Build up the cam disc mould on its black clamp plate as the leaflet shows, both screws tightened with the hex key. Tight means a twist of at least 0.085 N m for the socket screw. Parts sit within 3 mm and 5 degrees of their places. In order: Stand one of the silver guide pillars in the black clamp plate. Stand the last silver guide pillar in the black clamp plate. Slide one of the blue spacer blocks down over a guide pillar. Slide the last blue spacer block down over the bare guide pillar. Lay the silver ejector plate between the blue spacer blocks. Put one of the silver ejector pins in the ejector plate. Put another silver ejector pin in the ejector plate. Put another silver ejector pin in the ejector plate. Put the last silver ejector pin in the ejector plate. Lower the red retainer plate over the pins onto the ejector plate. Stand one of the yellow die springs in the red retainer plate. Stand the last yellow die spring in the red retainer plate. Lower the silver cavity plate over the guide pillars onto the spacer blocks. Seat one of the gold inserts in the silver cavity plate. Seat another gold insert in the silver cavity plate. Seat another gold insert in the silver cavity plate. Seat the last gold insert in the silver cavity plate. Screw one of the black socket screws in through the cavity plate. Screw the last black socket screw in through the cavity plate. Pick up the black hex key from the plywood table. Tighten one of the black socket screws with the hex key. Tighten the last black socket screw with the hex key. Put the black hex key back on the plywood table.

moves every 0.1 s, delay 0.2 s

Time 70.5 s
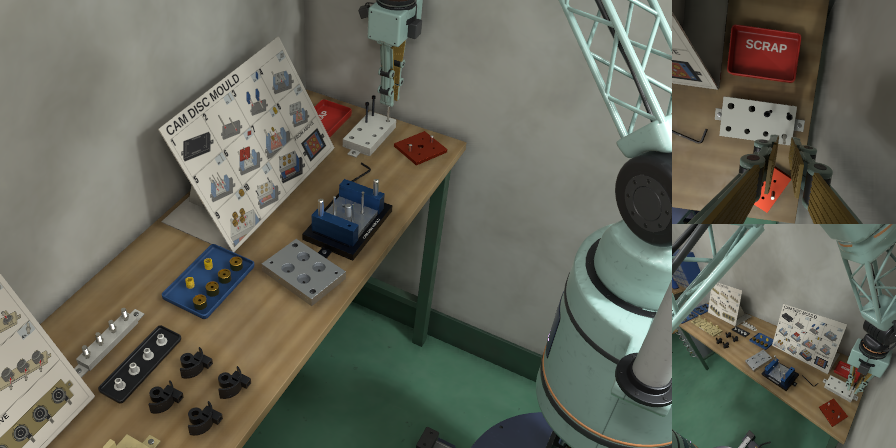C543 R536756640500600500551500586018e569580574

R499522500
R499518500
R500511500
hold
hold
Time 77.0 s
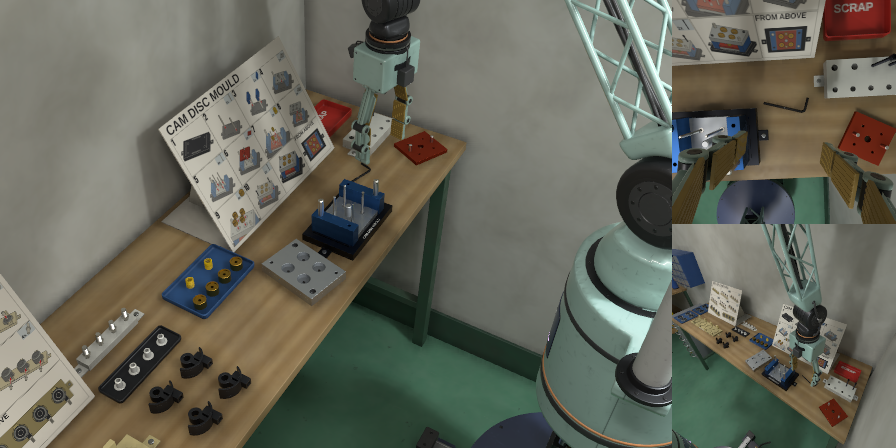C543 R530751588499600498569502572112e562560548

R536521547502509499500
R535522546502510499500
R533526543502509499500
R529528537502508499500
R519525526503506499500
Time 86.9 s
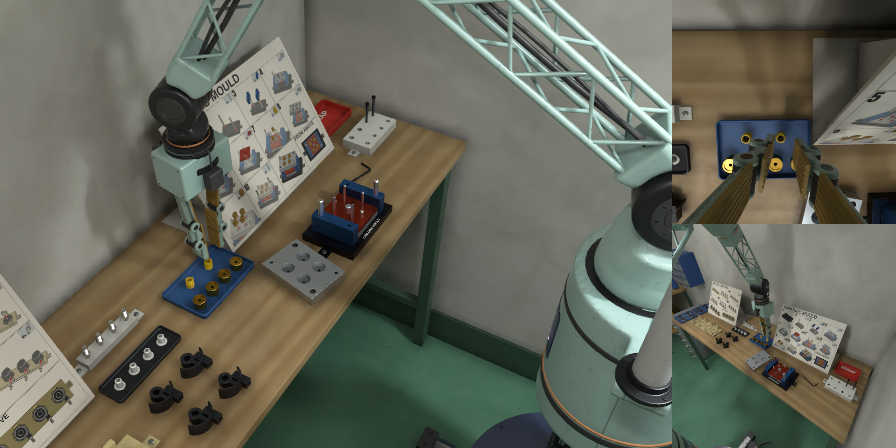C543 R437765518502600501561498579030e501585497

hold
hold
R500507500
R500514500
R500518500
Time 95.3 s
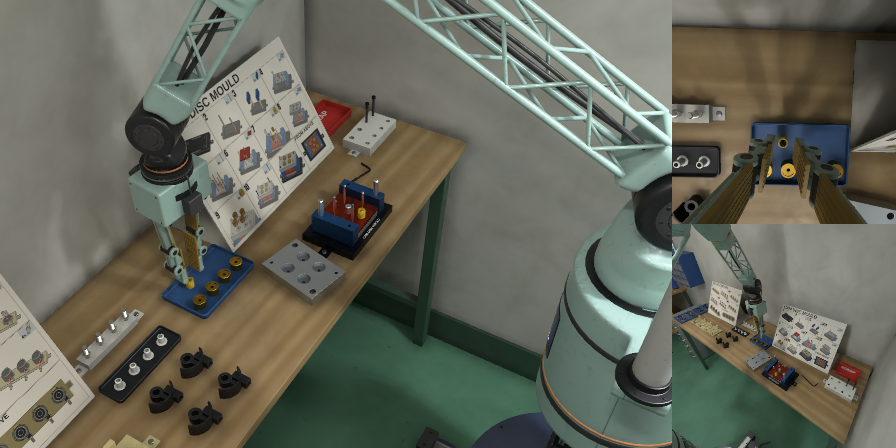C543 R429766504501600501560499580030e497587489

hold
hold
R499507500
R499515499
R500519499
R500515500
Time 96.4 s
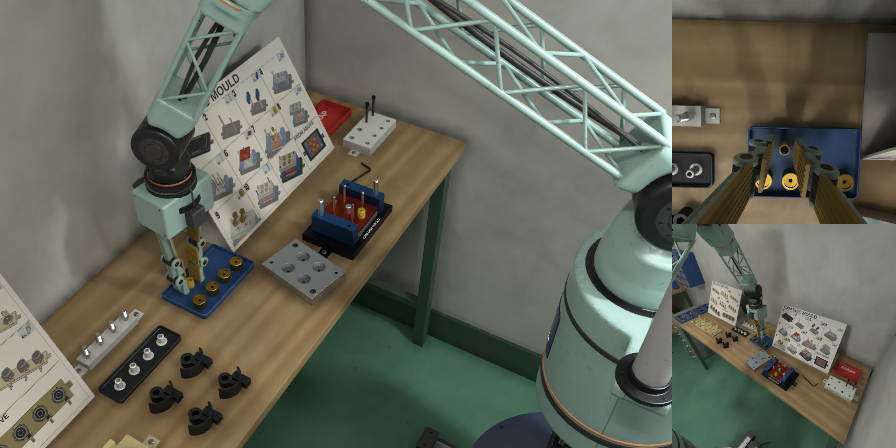C543 R429774504500600500560500580030e494592489

hold
hold
hold
hold
hold
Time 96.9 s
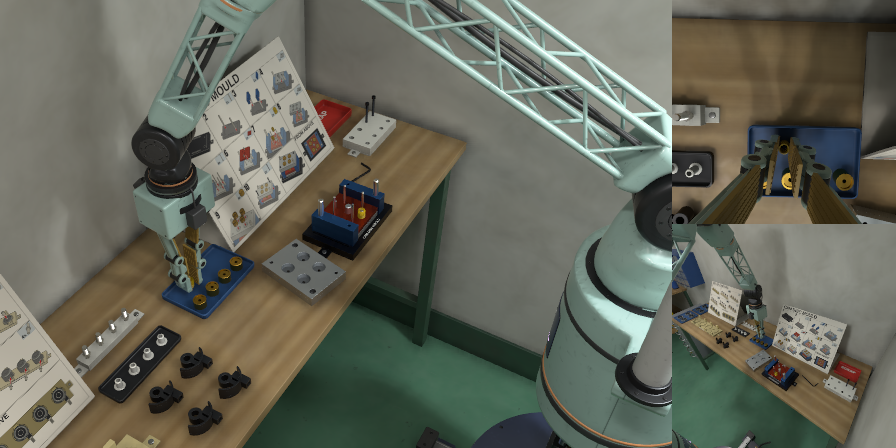C543 R429774504500600500560500580015e494592490

hold
R502492502500503500500
R507483506500507500500
R522475516500513500500
R536473526500520500500
R547473533499524499500
R549473535499526499500
R550475536499526498500
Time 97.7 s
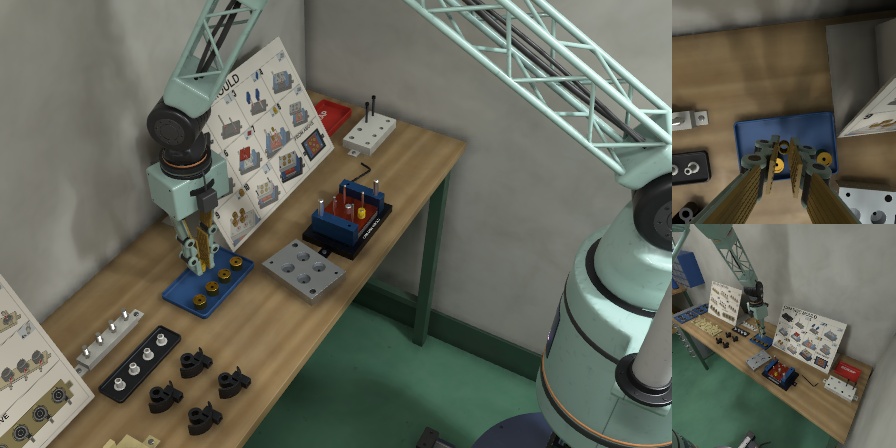C543 R438765510499600501574501567015e502582493

R551476536500526497500
R551477536500526497500
R551478537500526497500
R552479537500526497500
R552482537500527497500
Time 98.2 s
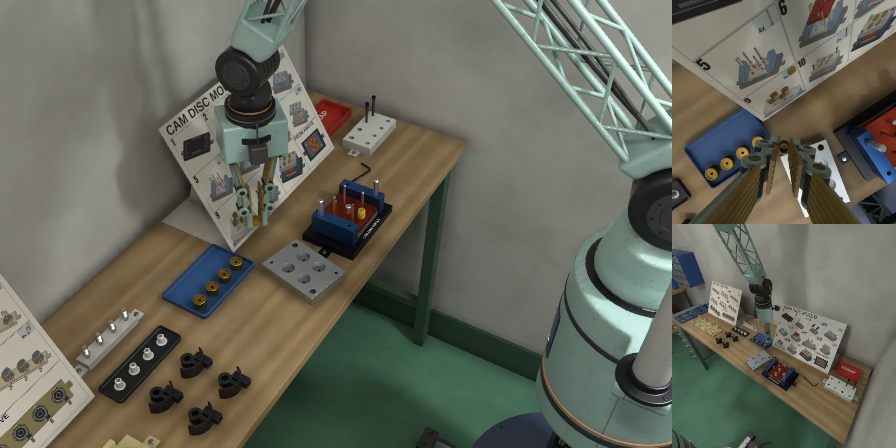C543 R467750531498600500598502520015e526562508

R553485538501527497500
R552492537501526498500
R544508531500523498500
R532524524501521497500
R517536514501518497500
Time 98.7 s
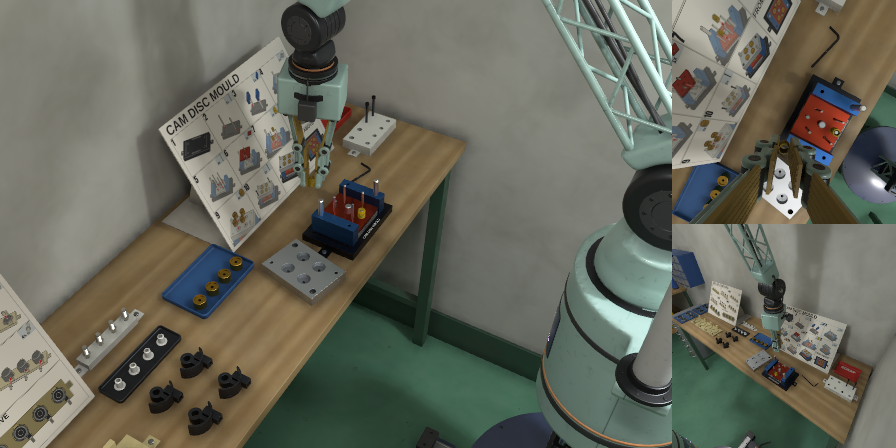C543 R495743550498600499596502472015e543555520

R507537505501515498500
R501528501502509499500
R500515499
R500505499
hold
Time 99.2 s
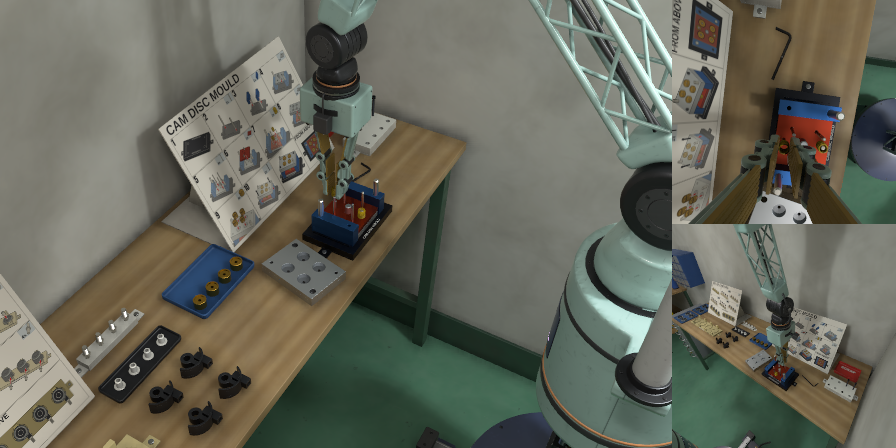C543 R501758555500600499586499449015e537564528

hold
hold
R500503501
R500505501
R500506500
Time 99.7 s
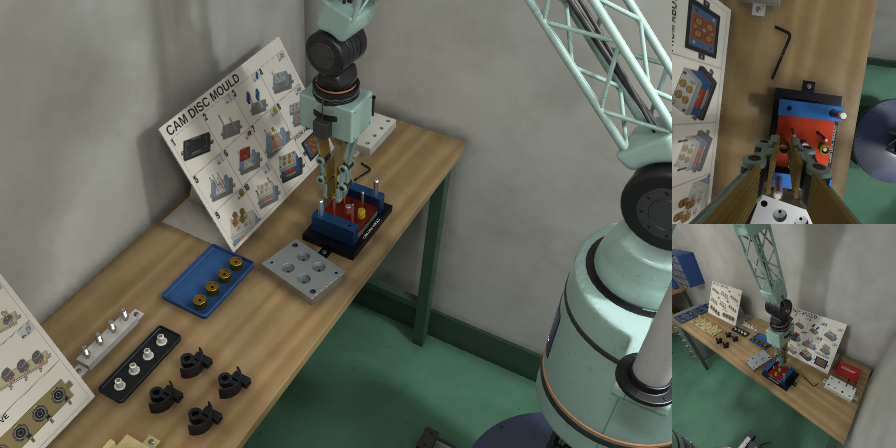C543 R501759554500600501586500449015e536565528

R500504500
R500503500
R500501500
hold
hold
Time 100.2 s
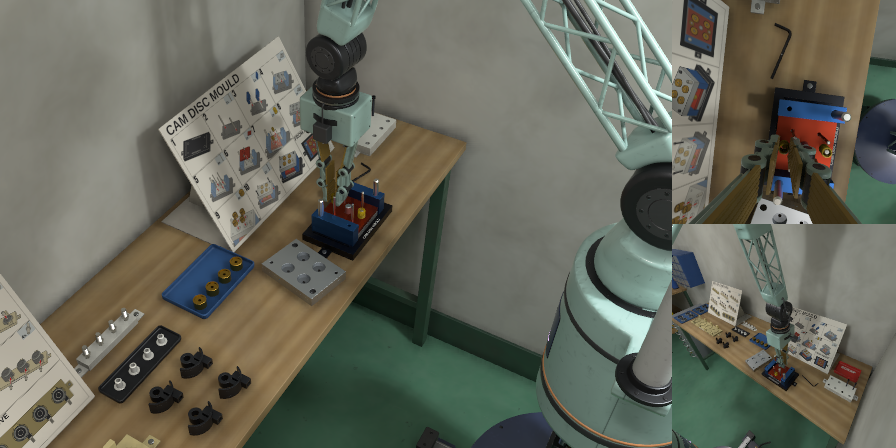C543 R501762554500600501586500449015e534566529

R500503500
R500507500
R500508500
R500506500500500500510
R500503500500500500508
hold
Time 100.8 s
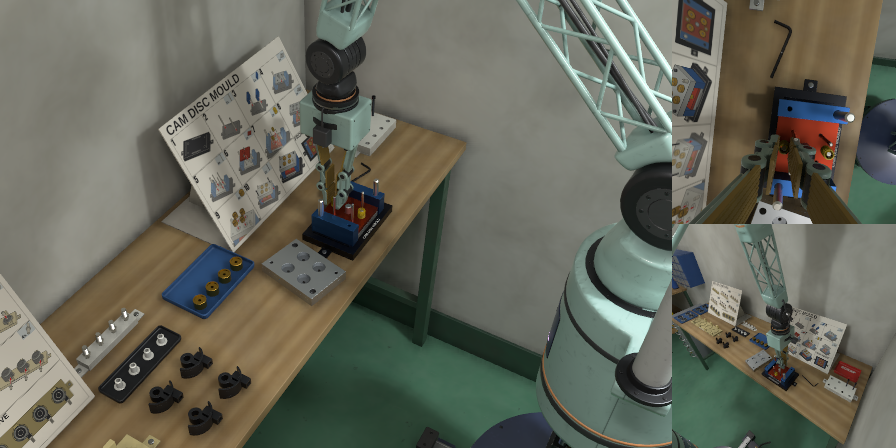C543 R501764554500600500586500449015e533568530

hold
hold
hold
R500492500
R500481500500500500540
R500467498500500500540
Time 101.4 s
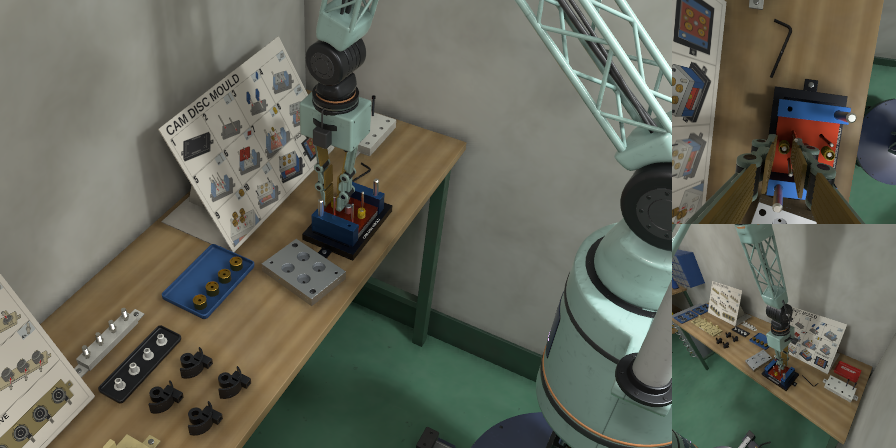C543 R501764554500600500586500449024e533568530

R498462495500501500540
R494470482500503500540
R488485468499505500540
R482503455499506499540
R481516449499506499540
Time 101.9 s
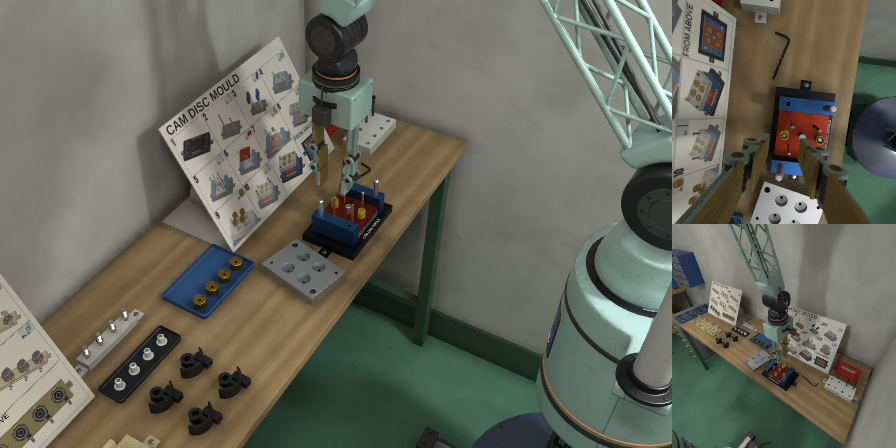C543 R501750551499600501585501447052e540558522

R480526446499507500540
R481529448499507501540
R482531452499506501540
R484532458499506501532
R490527472498504501500
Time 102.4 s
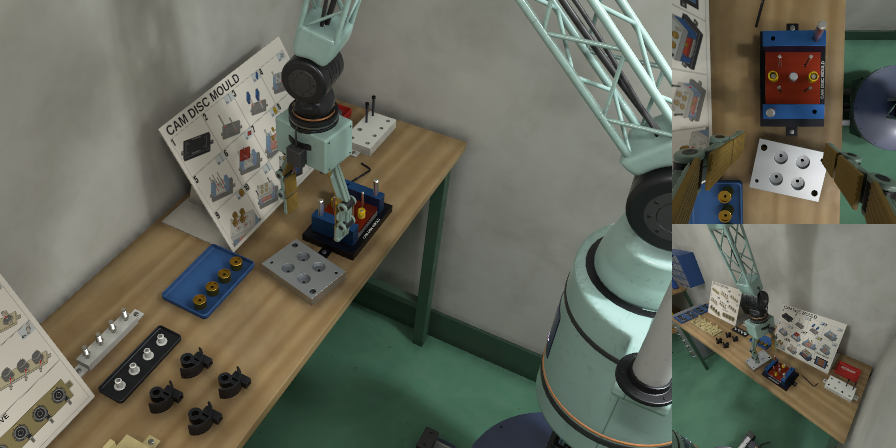C543 R489759523500600501577501436131e522564505

R495519485498502501500
R499510495498501501500
hold
hold
hold
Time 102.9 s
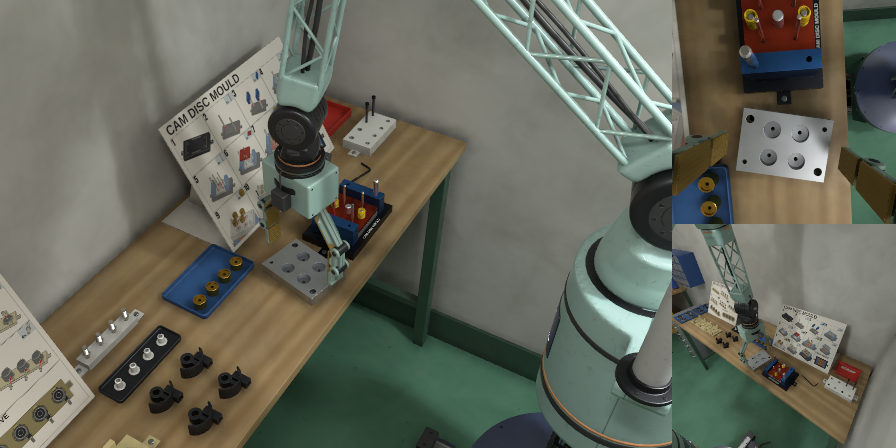C543 R485770513500600501573500432156e514571502

R500509500
R500517501
R499521501
R500517500
R500510500
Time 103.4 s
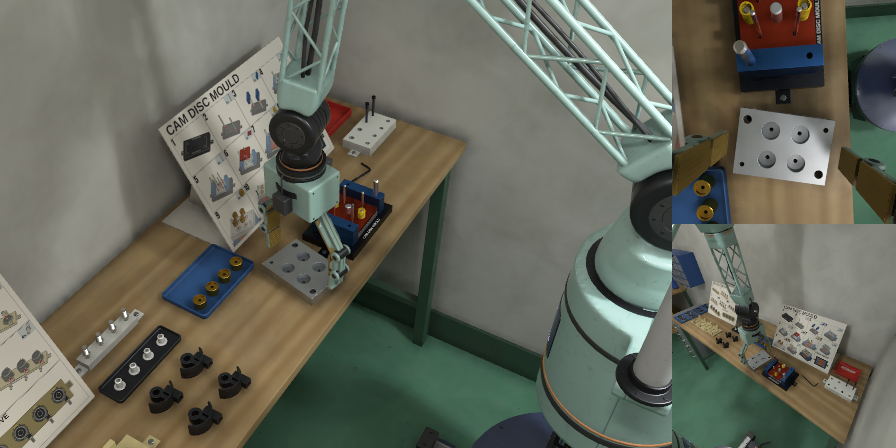C543 R485774513500600500574500432156e511576504

hold
hold
R500500500500500500472
hold
R500501500
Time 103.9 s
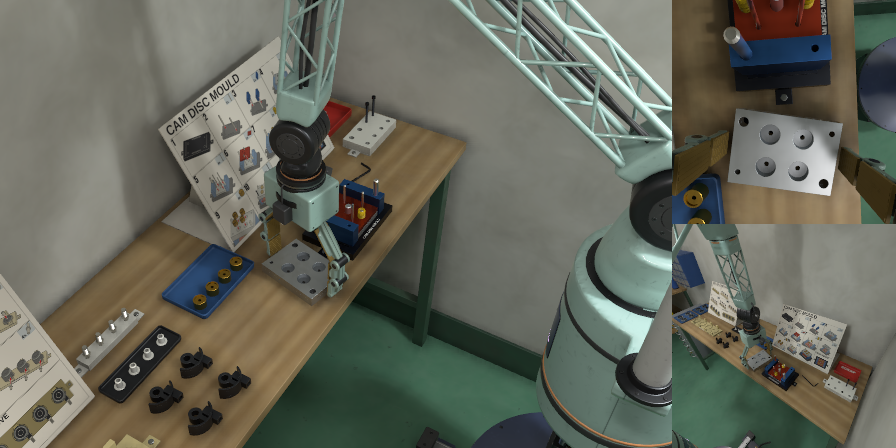C543 R485778513500600500574500432156e509578504

hold
hold
hold
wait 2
R500492500500495500500
R501481501500487500500
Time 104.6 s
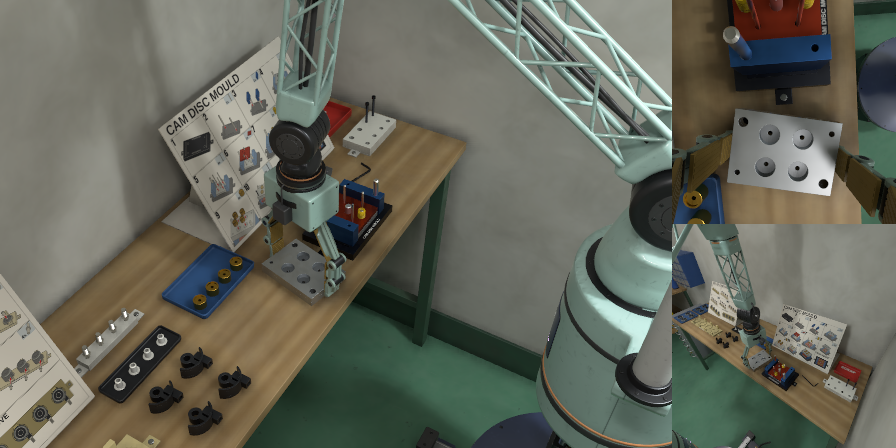C543 R485778513500600500573500432139e509578504

R503466505500476500500
R505454510500468500500
R510453516500464500500
R513458520500465500500
R515467525500466500500
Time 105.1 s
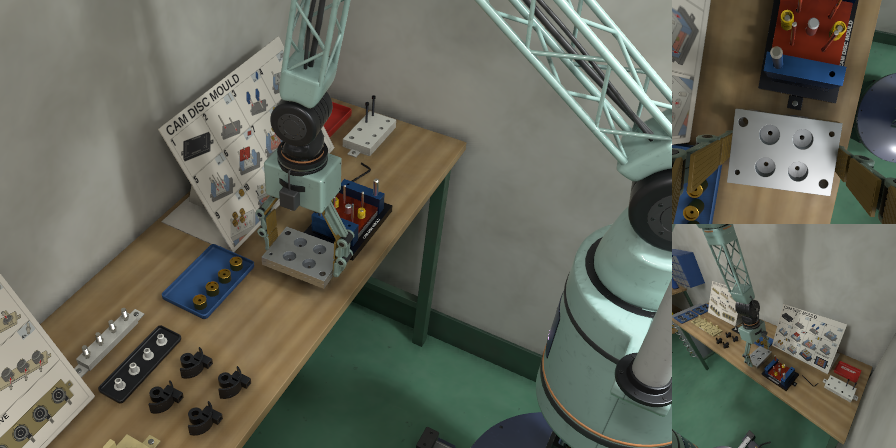C543 R487763516500600500594500466139e522564503

R517471528501466499500
R518475531501466499500
R519479533501467499500
R520484535501467499500
R521490535501467499500
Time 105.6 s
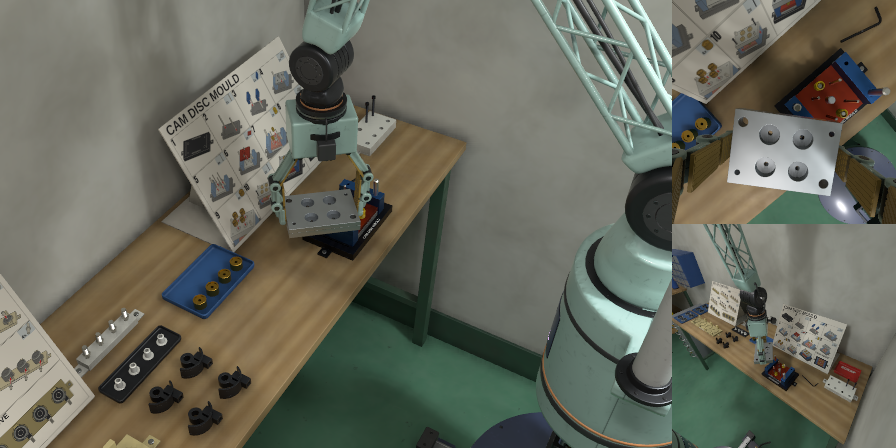C543 R495749528499600500597501525139e535555508

R521495535501468499500
R519502533501470500500
R515511525502474500500
R509516516502481499500
R504513506502491499500
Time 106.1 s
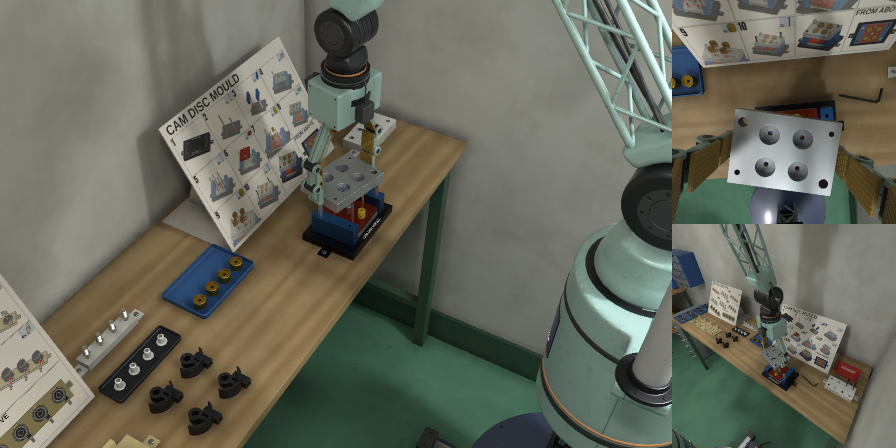C543 R506745546499600498565502576139e545553519

R501506502
hold
hold
hold
R500502500
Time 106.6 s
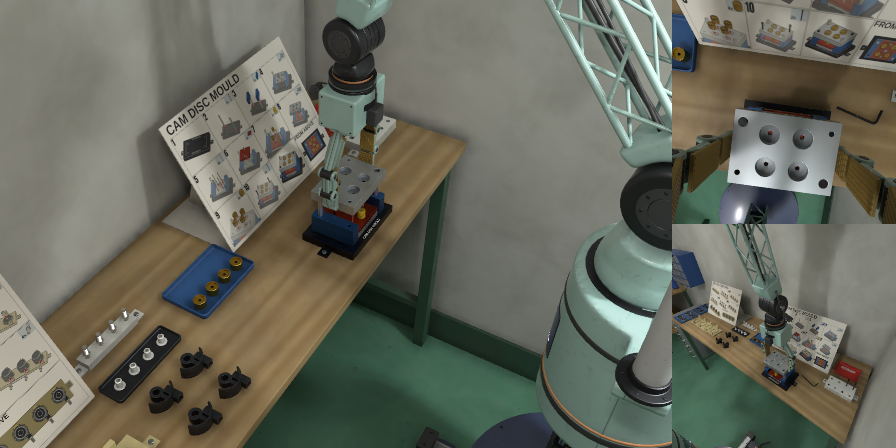C543 R509752550500600500551500586139e543557524

R500506500
R500509500
R500508500
R500506500
R500503500
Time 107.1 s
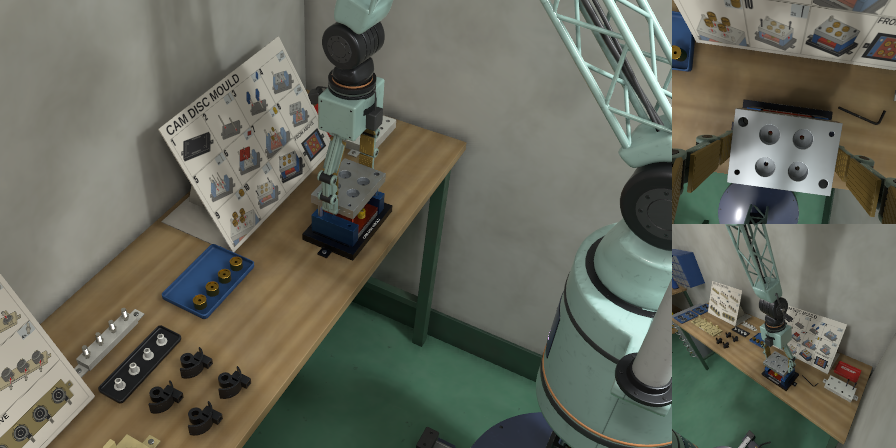C543 R509755550500600500551500586139e540560526

R500500500
hold
hold
R500502500
R500507500500499499500
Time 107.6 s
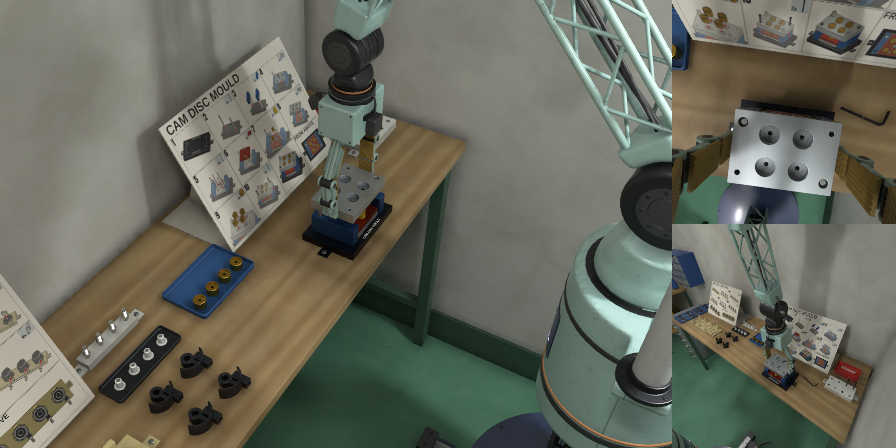C543 R509757550500600500551500586139e539561527

R500510500
R500508500500500500500
R501505500
R501503500
hold
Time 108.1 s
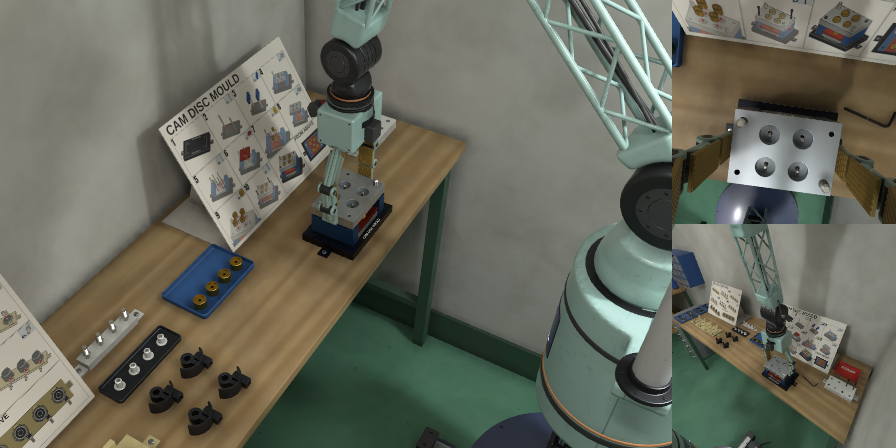C543 R508762550500600500551500586139e536564529

hold
hold
R500500500500500500510
hold
hold
